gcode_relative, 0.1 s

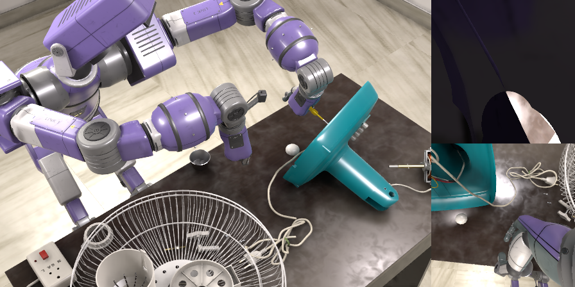R 439 260 88, -61 39 -69, 65 -24 -72, 16, tips 17 25 106, 17 68 107, 6 44 74, -10 40 66. L 421 547 60, -15 79 -59, 33 60 73, 0, tips 54 -100 78, 23 -46 56, 5 -44 52, -13 -42 47. Camera 1203 -369 1143, -55 40 -73, 61 79 -3

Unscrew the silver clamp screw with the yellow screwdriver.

T1 G91 G1 X0.0 Y0.0 Z0.0 A0.0 B0.0 C0.0 S15.4
T2 G91 G1 X5.2 Y3.6 Z11.0 A11.6 B1.1 C-3.9 S0.0
